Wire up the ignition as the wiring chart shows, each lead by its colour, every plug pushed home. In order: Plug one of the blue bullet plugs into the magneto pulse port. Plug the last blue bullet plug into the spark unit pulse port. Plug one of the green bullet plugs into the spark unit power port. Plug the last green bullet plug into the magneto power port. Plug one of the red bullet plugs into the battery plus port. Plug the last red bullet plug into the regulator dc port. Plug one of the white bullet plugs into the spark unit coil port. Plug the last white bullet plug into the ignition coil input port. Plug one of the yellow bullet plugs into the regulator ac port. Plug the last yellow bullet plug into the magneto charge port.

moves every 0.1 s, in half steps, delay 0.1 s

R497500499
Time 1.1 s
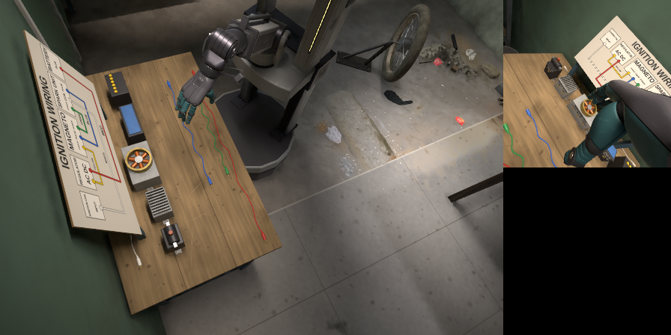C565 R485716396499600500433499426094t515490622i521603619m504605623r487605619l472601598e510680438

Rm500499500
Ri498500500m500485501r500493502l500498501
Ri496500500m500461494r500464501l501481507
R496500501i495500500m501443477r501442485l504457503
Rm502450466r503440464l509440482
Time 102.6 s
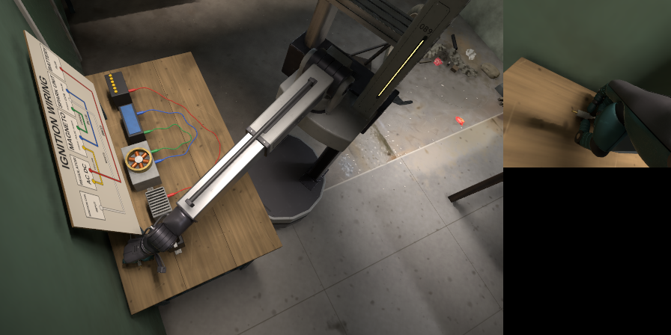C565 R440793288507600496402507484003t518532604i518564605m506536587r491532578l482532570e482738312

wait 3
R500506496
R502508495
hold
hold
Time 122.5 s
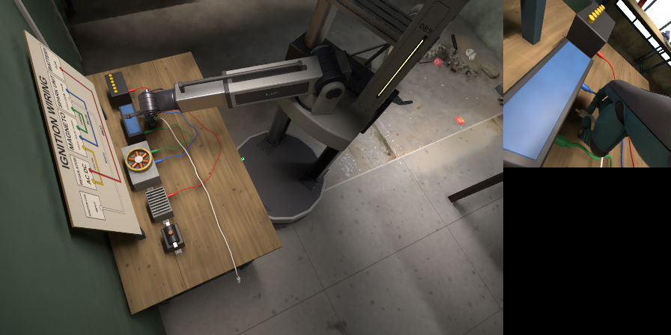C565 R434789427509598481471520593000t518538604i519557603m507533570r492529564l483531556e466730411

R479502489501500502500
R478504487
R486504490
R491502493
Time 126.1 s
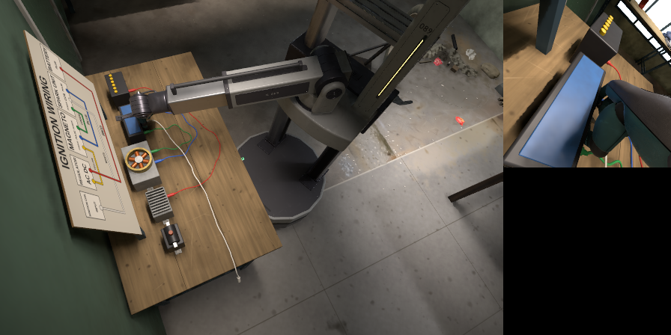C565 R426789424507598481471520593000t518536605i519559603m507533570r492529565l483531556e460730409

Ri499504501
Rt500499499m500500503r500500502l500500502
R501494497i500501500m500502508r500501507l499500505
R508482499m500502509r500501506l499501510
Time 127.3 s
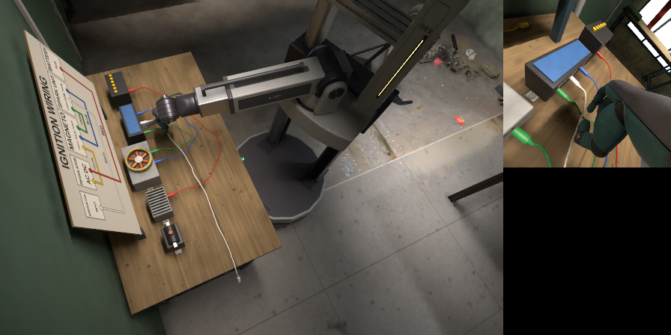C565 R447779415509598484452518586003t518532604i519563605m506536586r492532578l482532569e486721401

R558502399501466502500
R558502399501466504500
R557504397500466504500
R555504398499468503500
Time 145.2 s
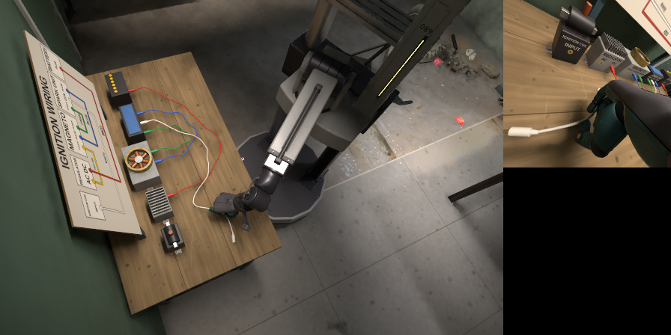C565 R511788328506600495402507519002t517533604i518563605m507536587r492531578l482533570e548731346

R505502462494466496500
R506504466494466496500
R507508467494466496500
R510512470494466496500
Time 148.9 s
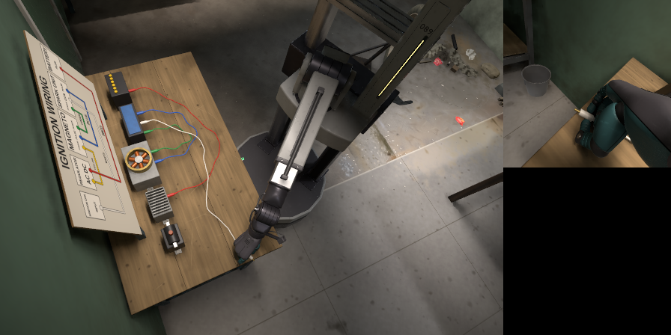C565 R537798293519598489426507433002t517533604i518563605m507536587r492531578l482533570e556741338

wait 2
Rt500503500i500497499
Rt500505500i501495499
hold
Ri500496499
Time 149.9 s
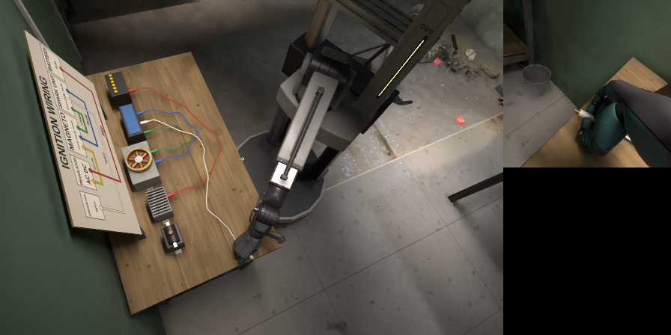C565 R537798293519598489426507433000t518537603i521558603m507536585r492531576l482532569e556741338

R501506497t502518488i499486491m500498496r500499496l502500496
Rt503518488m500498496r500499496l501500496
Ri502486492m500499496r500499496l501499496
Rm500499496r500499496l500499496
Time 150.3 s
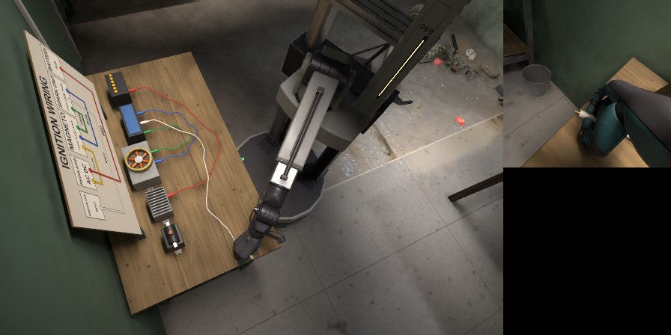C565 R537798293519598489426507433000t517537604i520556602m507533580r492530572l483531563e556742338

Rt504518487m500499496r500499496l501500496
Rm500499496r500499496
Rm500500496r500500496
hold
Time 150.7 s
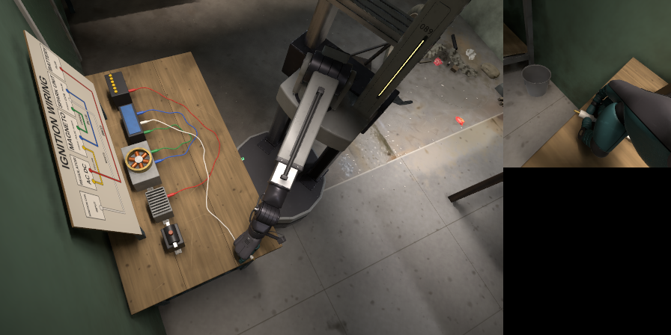C565 R537798293519598489426507433000t517538604i519556602m507532576r492528568l484531559e556741338

hold
R501494497m500500497r499500497l500500499
R499482498500502500500
R494468500500510500500
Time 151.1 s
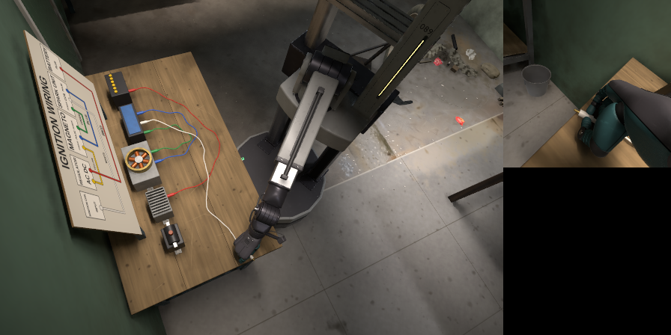C565 R537797293519598489426507433000t518538604i519556603m507532571r492528565l483531557e556741338

R489462504500518500500
R487460505502528499500
R485462506502536499500
R485464506502540499500
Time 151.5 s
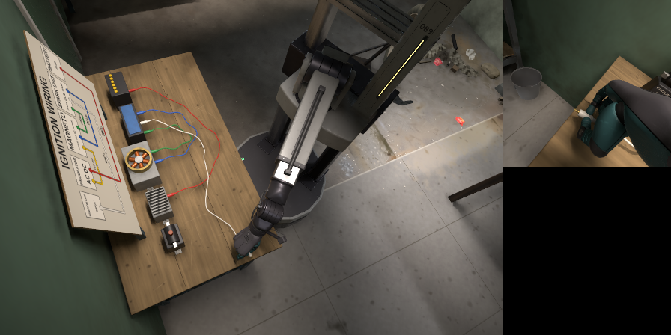C565 R534788295518597486416508446000t518538604i519556603m507532570r492528564l483531556e557734338

R484468508502540499500
R479472508502540499500
R476480509502540499500
R470488511502540499500
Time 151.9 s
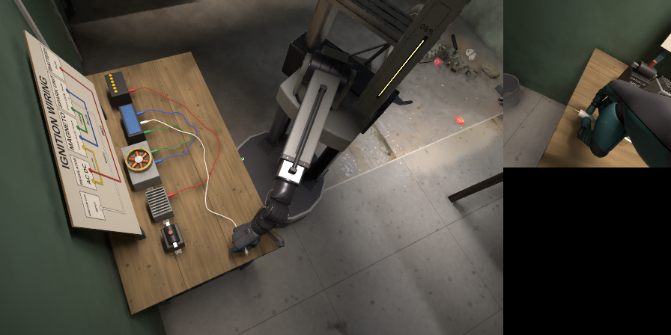C565 R530781297514597482404509472000t518538604i519556603m507532570r492528564l483531556e559728336

R467494515502540499500t503519486i503487492m500501500
R463500516502540499500
R461502517502540499500
R461502517502540499500
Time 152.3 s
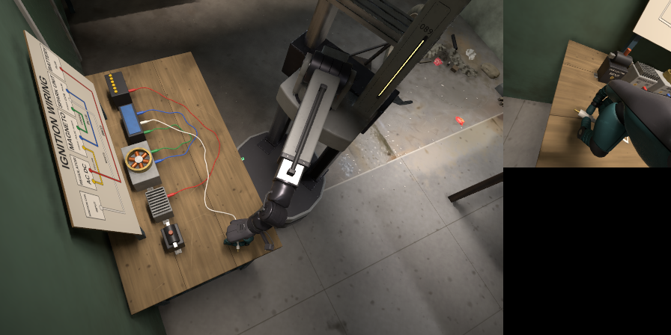C565 R524779300510597479401510497000t518538604i519556603m507533570r492528564l483531556e557726334

R461502517502540499500
R461504517502540499500
R461504517500538500500
R461504517500538500500
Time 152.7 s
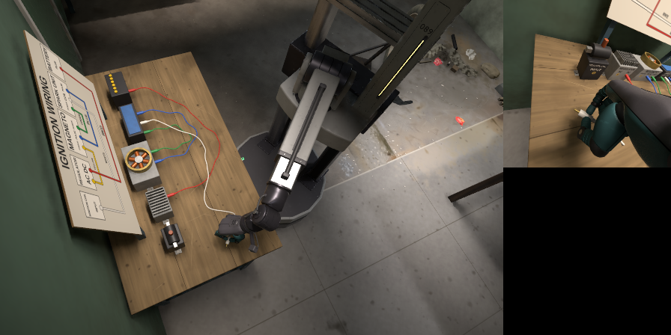C565 R515779304504597477405511529000t518538604i519556603m507533570r492528564l483531556e552725330

R460506518502540499500
R461508517501540497500
R463510516499540498500
R463514516500540500500
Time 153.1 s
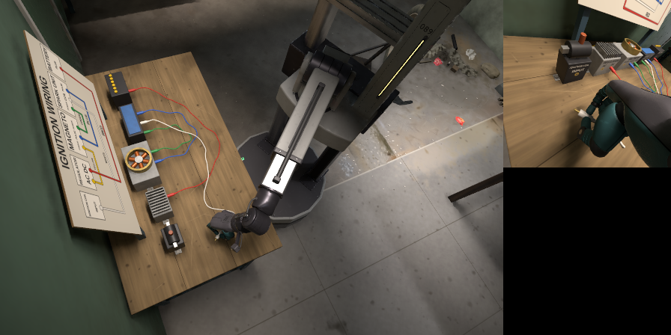C565 R507779308500597476415512551000t518538604i519556603m507533570r492528564l483531556e545726327

R464518514502540499500
R466522513502540499500
R469526514500540500500t503519485
R469528514500538500500
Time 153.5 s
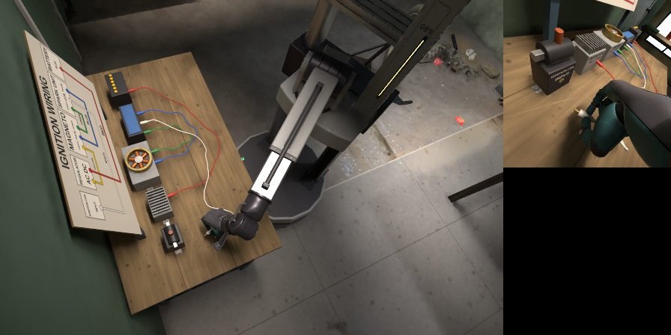C565 R499783312493597477436513576000t518538604i519556603m507533570r492528564l483531556e537728323

R468528512499538498500
R470528511499530498500
R474528510500522500500
R483518506
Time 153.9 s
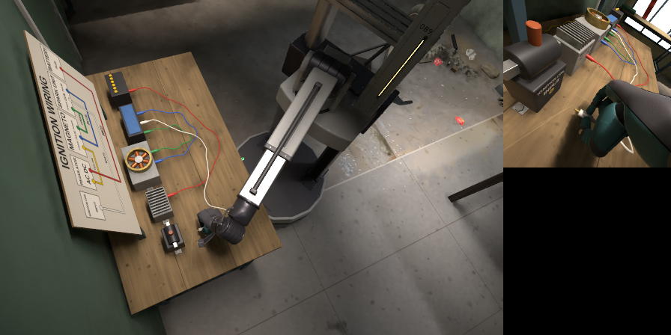C565 R492788315488597479457514589000t518538604i519557603m507533570r492528564l483531556e528732320

R494508500502504499500
hold
hold
hold
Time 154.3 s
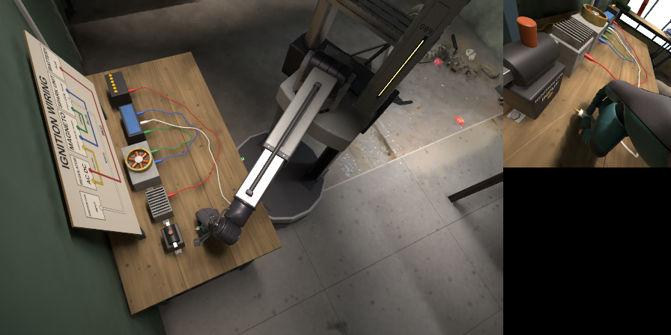C565 R491789316487597480460514590000t518538604i519557603m507533570r492528564l483531556e526734320

hold
hold
R497504497
R478502487500498500500
R460502479499496503500
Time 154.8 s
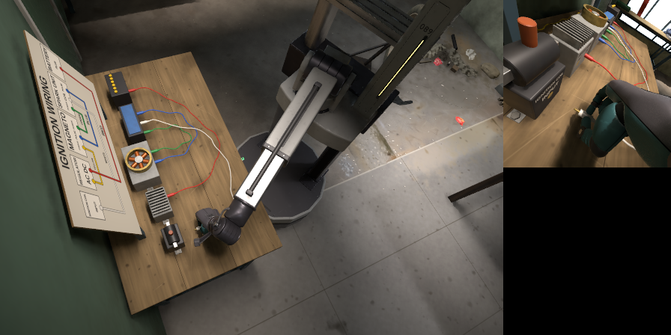C565 R491789316487597480460514590000t518538604i519557603m507533570r492528564l483531556e526734320

R455502477499496503500
R461502481500496500500
R473502487
R486504490
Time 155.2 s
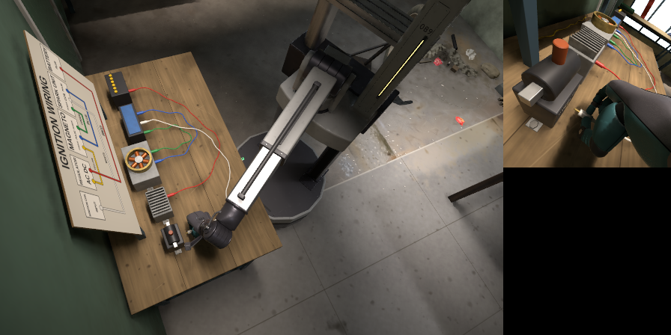C565 R482789312487597479457514589000t518538604i519557603m507533570r492528564l483531556e519734316

R491504493t502519484i503487493
R493504494
R493504494
R494504496
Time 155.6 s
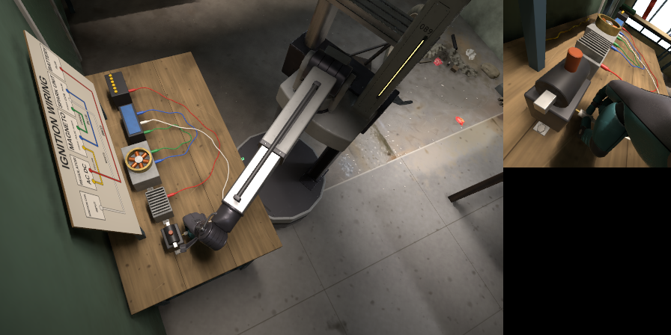C565 R480789311488597479457514589000t518538604i519557604m507533570r492528564l483531556e516734315

hold
hold
hold
R493502494500506500500
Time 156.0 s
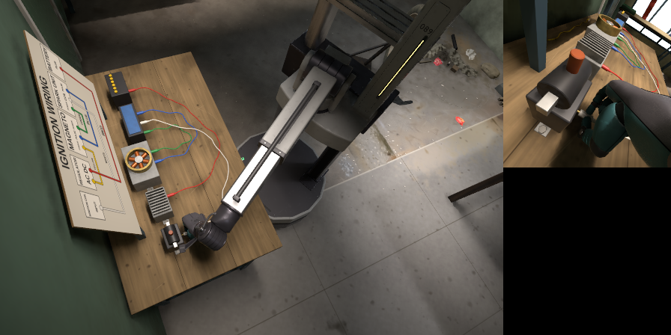C565 R479789311488597479457514589000t518538604i519557604m507533570r492528564l483531556e516734315

R488502492500510500500
R485504489500514500500
R485504489500514500500
R486504490
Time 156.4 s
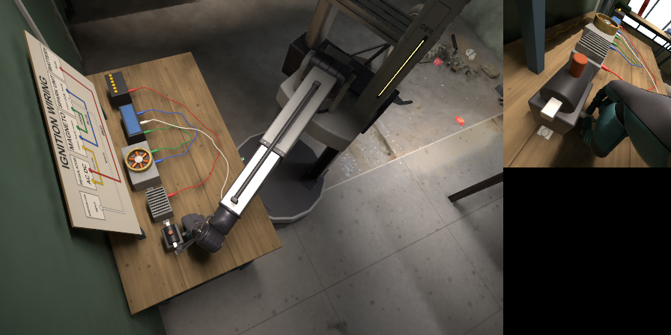C565 R478789310486597479462514592000t516538604i519557604m507533570r492528564l483531556e514734313

R486504492
hold
hold
hold
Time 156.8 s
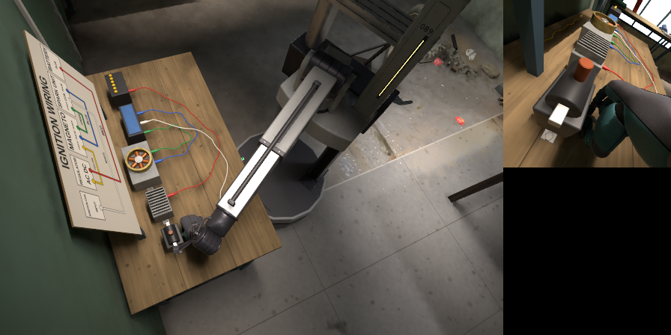C565 R477789310486597480466514593000t515539604i519557604m507533570r492528564l483531556e512734311

R497504497501494502500
R501504497501488502500
R504504499500486500500
R504504499499486498500
hold
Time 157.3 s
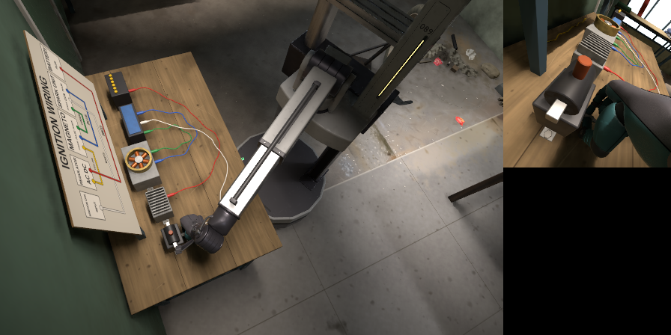C565 R477789310486597479460514591000t517538604i519557604m507533570r492528564l483531556e514734313

R502502499
hold
hold
R501504497t502510492i502493496r500500499
R499504496t499500500i500501500r500500499
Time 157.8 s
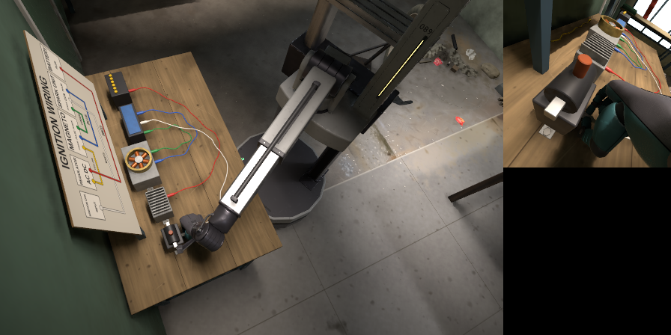C565 R477789310487597478457514589000t518538604i519557604m507533570r492528564l483531556e514734314

Rt500499500r499500500
Rr499500500
Rt500499500i499500500r500500499
Rt500498500i499501500r500500499
Rt500495500i499505501m500500501r500500501l500500501
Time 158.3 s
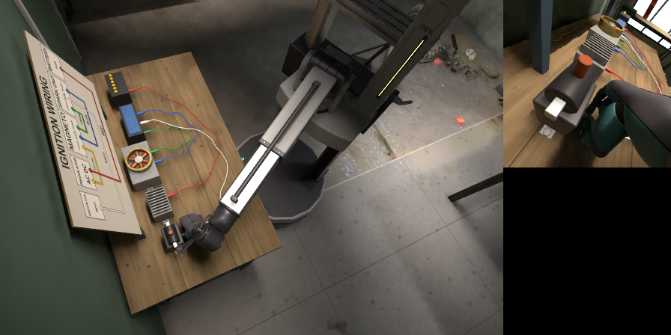C565 R477789310487597478457514589000t517537605i519559604m507533570r492528565l483531556e514734314

Rt500495500i499505501m500502505r500500504l499500505
Rt500497500i499504501m500501510r500502508l499501511
R502496499i500501500m500502512l500501509
R504486499t500501499i500499499r500501505l500501504
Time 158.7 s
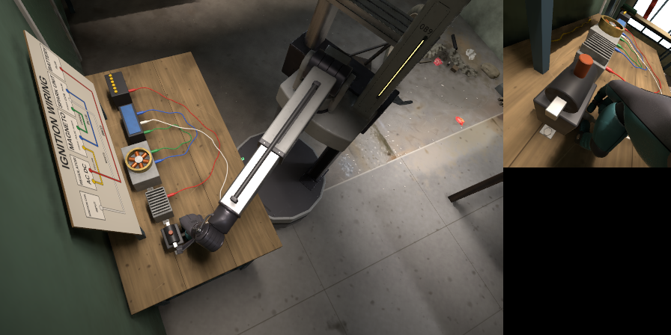C565 R477789310487597478457514589003t517532604i518564605m507534575r492528569l482531561e514734314

R501484513502498499500m499502504r500501503l500501502
R496486536503496501500t500501500m499501503r499501503l500501502
R490486557503492501500m500501503r499502504l500501505
R484484570504490499500
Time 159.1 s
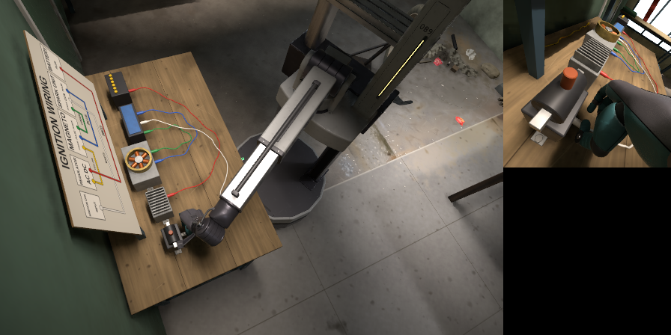C565 R477785315488597479455513588002t518533604i518563604m506535584r491530576l482532567e515731318

R476484582504488499500m500501502
R471484588504488500500
R468482591506486500500
R465482593506486500500
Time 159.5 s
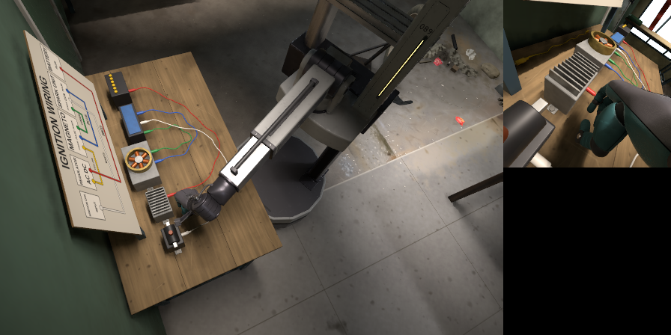C565 R473782331490597480448512585002t517533604i518563604m506536586r491532578l482533570e513727334

R461482594506486500500
R459484595506486500500
R456484592504486500500
R453484589504484500500
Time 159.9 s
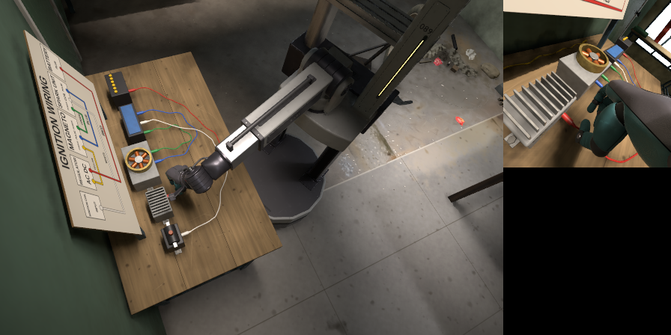C565 R464777353493598483438509578002t517533604i518563604m506536587r491532578l482533570e508723352

R452484587505484502500
R453486584507486502500
R454488582505488502500
R456490581505488502500
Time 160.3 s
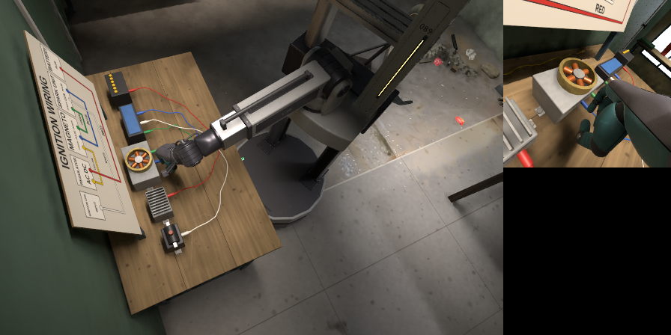C565 R454773372495599485430507571002t517533604i518563604m506536587r491532578l482533570e502720370

R455490579505488502500
R456490577505488502500
R453490574505488502500
R449492575504486500500
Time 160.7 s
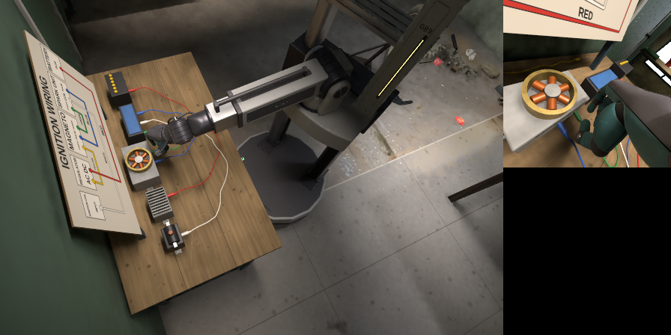C565 R445770389495599488424504565002t517533604i518563604m506536587r491532578l482533570e495718385

R446494576504486500500
R443496582505486502500
R446496576506488504500
R451498568505490502500
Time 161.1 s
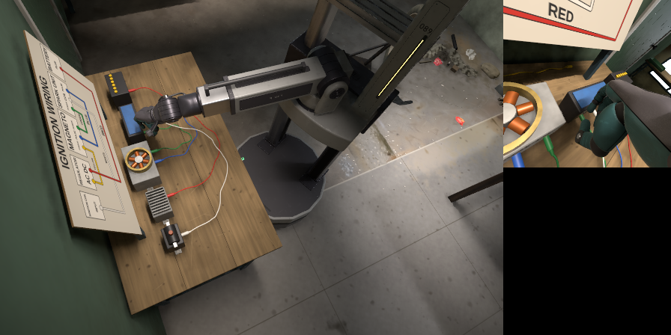C565 R433769407496599490417502556002t517533604i518563604m506536587r491532578l482533570e487716399

R462500553503492503500
R471500537503494501500
R484500519503496501500
hold
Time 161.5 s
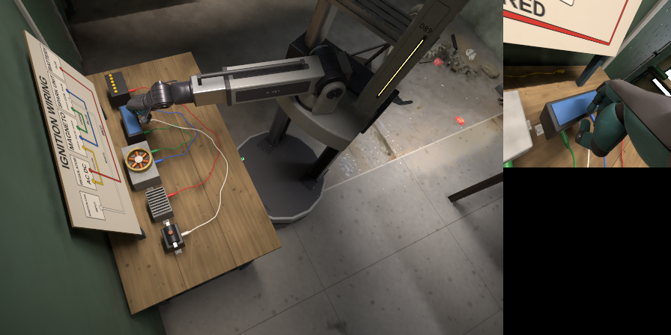C565 R426768417496600492414501552002t517533604i518563604m506536587r491532578l482533570e480716410

R499502498
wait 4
R500502496
hold
R500502496
hold
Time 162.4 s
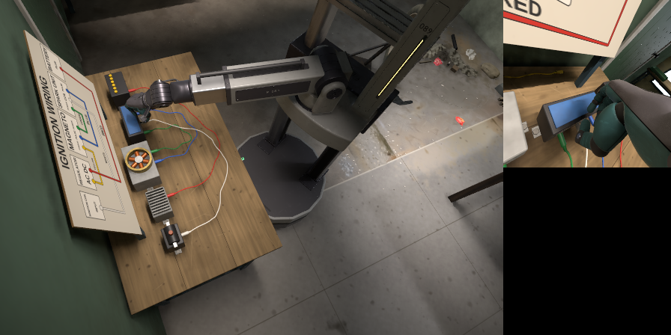C565 R425768418495600492414500552002t517533604i518563604m506536587r491532578l482533570e479716411

hold
Ri502495502
hold
Ri502495502
Ri501495501
Ri501495501
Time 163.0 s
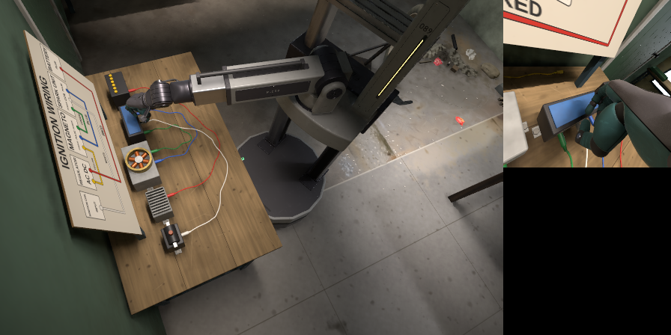C565 R425768418495600492414500552000t517533604i520559606m506536587r491532578l482533570e479716410

Ri500497502
Ri500500503
Ri500502503
Ri500503503
Ri500503503
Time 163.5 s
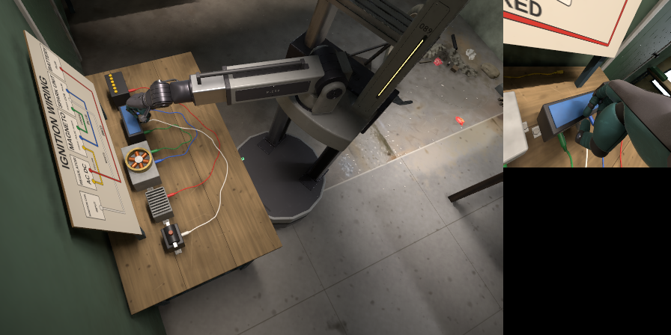C565 R425768418495600492414500552000t517533604i521555610m506536587r491532578l482533570e479716410

Ri500503503
Ri500503503
R499504492500498500500i500503503
R490506469503486501500i500504503
R480510448505474502500i500504503
R474514437508470503500i500504502
